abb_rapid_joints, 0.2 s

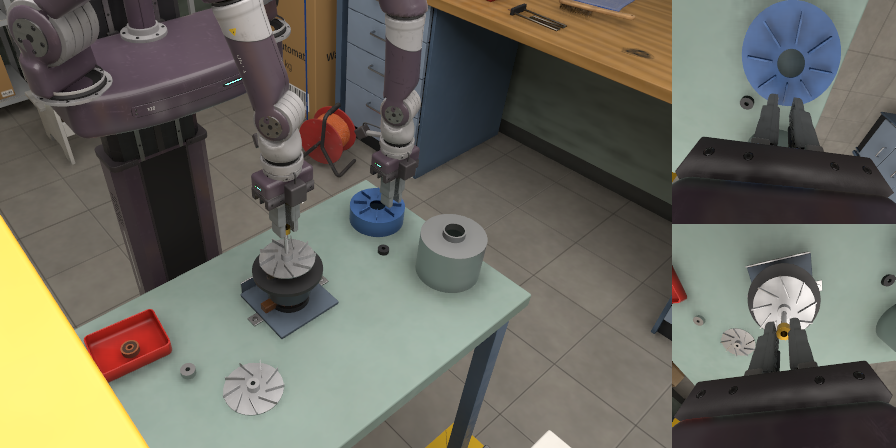R joints -31 43 18 101 0 19 31, 389 10 197, 0 0 -100, 0 100 0, 17. L joints 23 45 45 88 2 3 -24, 356 312 90, 0 0 -100, -1 100 0, 17. Torso joints 881. Base. Camera 1041 -425 886, -57 49 -66, 64 77 2
T_ROB_R: MoveAbsJ [-31.1,43.2,17.8,100.5,0.2,18.6,30.7], vmax, fine, tool0;
T_ROB_R: g_MoveTo 16.7;
T_ROB_L: MoveAbsJ [22.6,44.9,44.6,87.7,1.9,2.6,-24.2], vmax, fine, tool0;
T_ROB_L: g_MoveTo 16.7;
Set_torso [881.0];
Set_base [0.0,0.0,0.0];

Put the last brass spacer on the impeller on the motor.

T_ROB_R: MoveAbsJ [-31.1,43.7,18.0,100.2,0.4,18.2,30.5], vmax, fine, tool0;
T_ROB_R: g_MoveTo 0.0;
Set_base [0.1,0.1,0.0];
